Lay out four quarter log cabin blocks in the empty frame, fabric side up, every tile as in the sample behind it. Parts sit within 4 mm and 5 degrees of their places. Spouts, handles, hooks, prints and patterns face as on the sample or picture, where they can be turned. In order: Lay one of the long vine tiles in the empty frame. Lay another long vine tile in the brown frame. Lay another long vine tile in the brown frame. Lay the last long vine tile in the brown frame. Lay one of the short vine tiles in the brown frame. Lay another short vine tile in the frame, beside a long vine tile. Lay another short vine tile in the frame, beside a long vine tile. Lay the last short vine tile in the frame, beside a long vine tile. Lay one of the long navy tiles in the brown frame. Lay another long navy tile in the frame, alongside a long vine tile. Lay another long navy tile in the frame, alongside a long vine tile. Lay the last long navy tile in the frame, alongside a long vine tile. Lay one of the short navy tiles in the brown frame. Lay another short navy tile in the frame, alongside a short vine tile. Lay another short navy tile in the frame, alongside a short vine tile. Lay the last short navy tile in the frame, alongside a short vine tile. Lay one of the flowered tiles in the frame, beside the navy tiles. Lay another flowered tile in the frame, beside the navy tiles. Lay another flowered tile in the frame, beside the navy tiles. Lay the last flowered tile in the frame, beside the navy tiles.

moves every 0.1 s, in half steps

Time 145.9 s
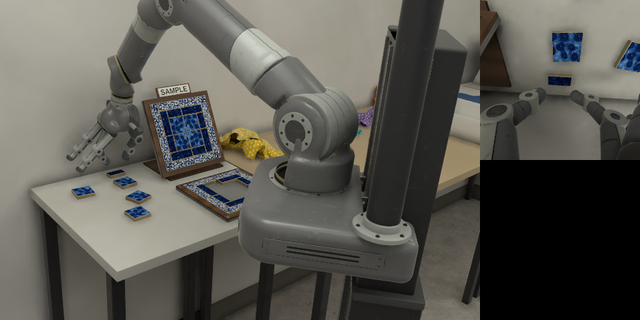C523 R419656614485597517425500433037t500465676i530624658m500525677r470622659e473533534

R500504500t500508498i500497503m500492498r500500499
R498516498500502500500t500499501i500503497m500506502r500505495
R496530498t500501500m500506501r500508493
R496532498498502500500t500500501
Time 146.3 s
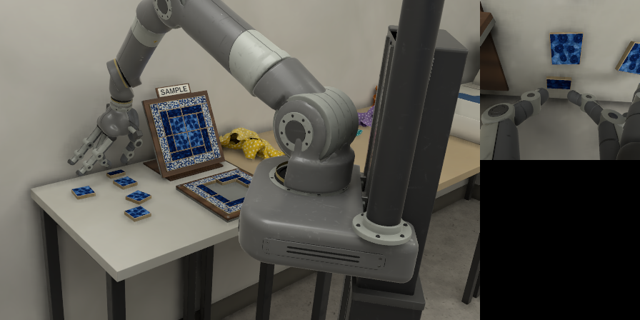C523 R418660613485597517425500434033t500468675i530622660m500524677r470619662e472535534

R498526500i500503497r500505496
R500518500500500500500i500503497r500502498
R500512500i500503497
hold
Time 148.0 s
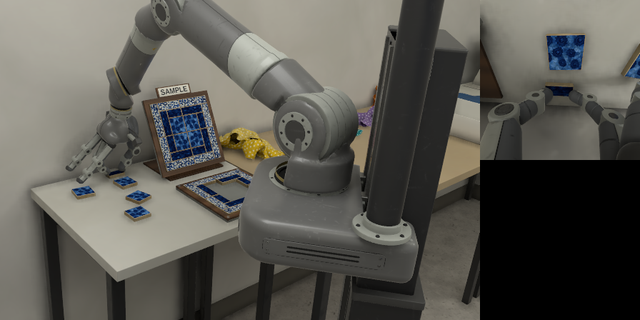C523 R418664613485597517424500435026t500476676i530620661m500525678r470622659e472538535

R500476498i500499501r500496504
R503470482i500499501r500495504
R510472462i500496503e501458468
R527480439i500498501r500497502
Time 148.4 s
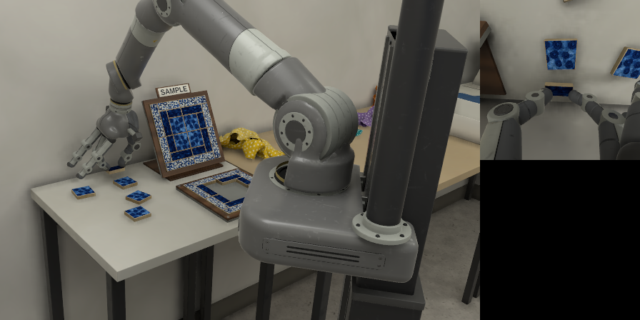C523 R419659609485597517424499435026t500475676i530619662m500525678r470616664e472531532

R551488424
R577492429i500498501r500498501
R594496442i500496503
R606500463
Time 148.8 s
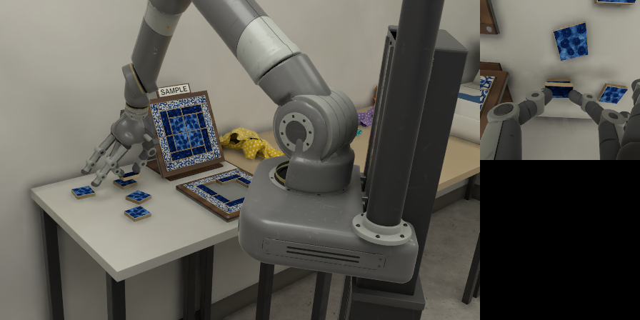C523 R435657594485597517424500434026t500475676i530615664m500525678r470614666e480516525

R613502483
R618502501
R617500513
R615500521500502498500
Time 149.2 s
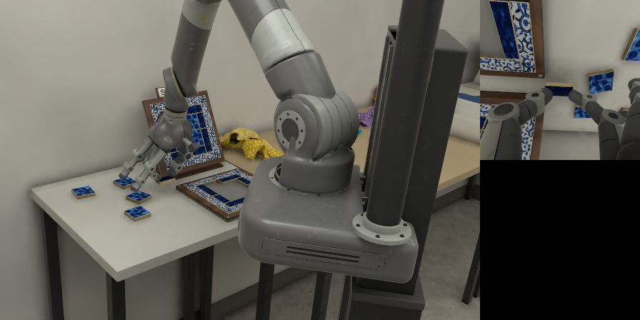C523 R461657593485597517424500434026t500475675i530613666m500525678r470613666e496509531

R611500525e565486527
R607500525498502500500e567492527
R597500526
R573502519
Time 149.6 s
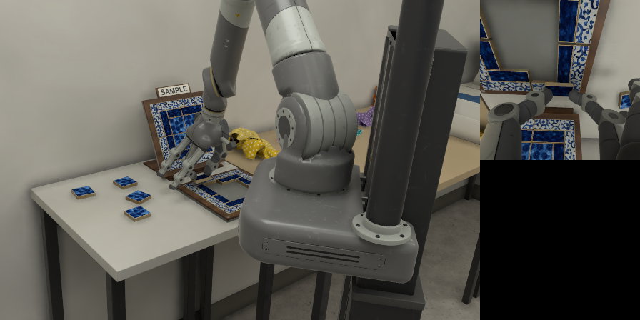C523 R484657598485597517424500435026t500475675i530613666m500525678r470613666e512506537

R540502510
R516500505
R504500502
R502500500
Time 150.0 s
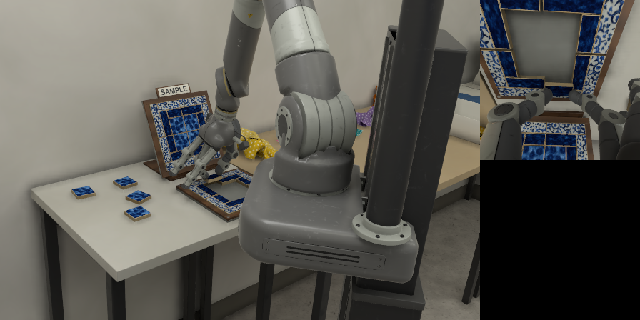C523 R490657600485597517424500435026t500475676i530613666m500525678r470613666e516506538

hold
hold
R502504500
R504510500502498500500
R502516500
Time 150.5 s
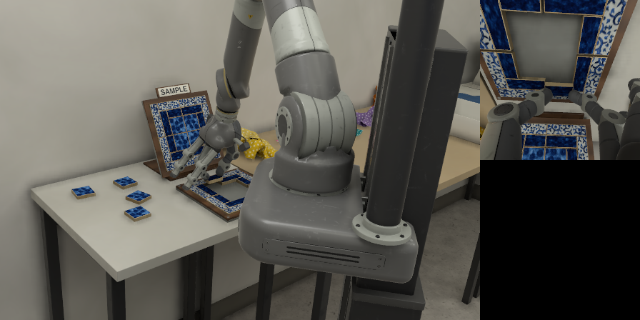C523 R491658600485597517424500435026t500475676i530613666m500525678r470613666e516507539

R500518500
R500516500
R500512500
R496506502
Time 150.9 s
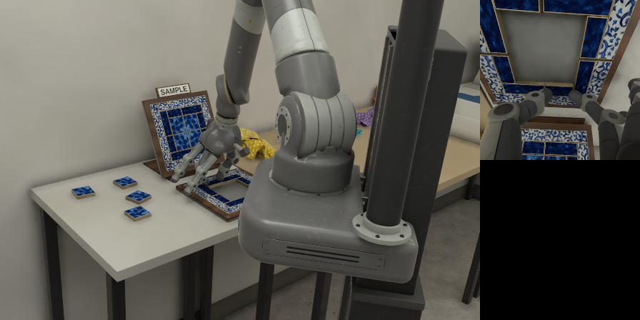C523 R491662600485597517424500435026t500475676i530613666m500525678r470613666e516509541

R492502502
R494500500
hold
hold
R498500500t500501499i500501499m500497499r500501499
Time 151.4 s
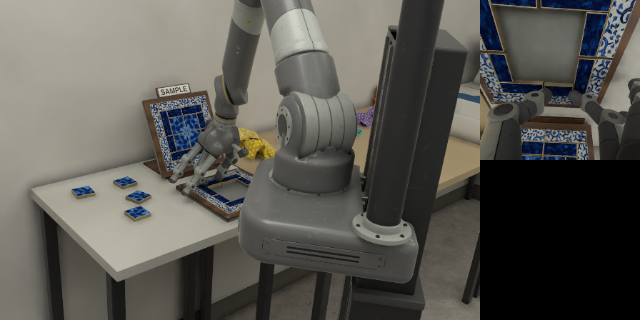C523 R490662600485597518424500435026t500475676i530613666m500524678r470613666e516509541

Rt500499500i500506496m500500499r500505496
Rt500496500i500510492m500504500r500510492
Rt500495500i500510492m500505500
Ri500506495r500507495
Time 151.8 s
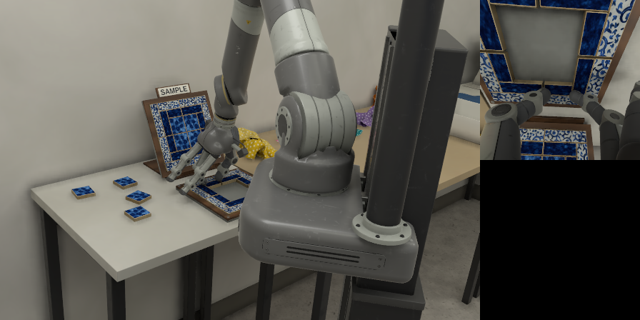C523 R489662600485597518424500435032t500472675i530620661m500527677r470622659e516509541

Rm500504501r500504497
R500492500t500497501i500504496m500502501
R502480500t500497501
R492472500500500498500i500501499r500501499
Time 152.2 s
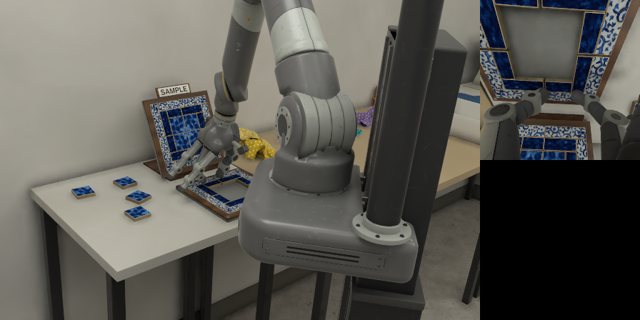C523 R489659600485597518424500435037t500469676i530624657m500529678r470623659e516508540

R474472497498500498500t500499500m500499500
R442478495496498496500
R409486490492496492500
R385492483490496490500t500501500
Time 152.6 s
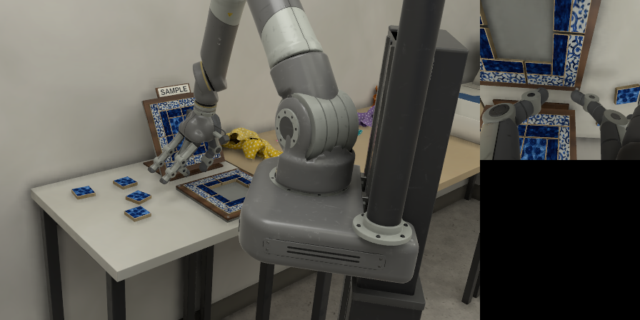C523 R474655599489599513425500433037t500469676i530625657m500529678r470623658e505507535

R373496480490496490500
R373500482490496490500
R373500488492496490500
R376502501492496492500
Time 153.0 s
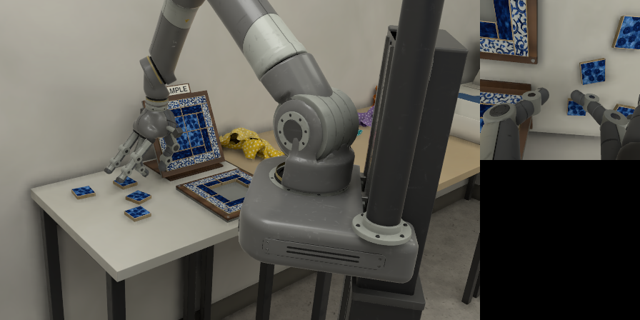C523 R449655595495600506427500431036t500469676i530625657m500529678r470623658e486515530

R385504517492496492500
R409508524492496494500
R439508521496498496500
R469504513
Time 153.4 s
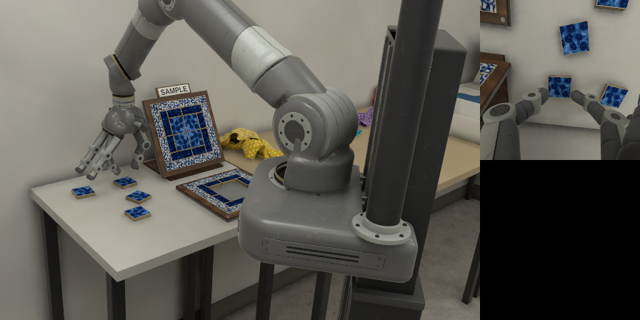C523 R428656599501600500429501430036t500469676i530625657m500529678r470623658e475530533

R490500504500500502500
hold
hold
hold
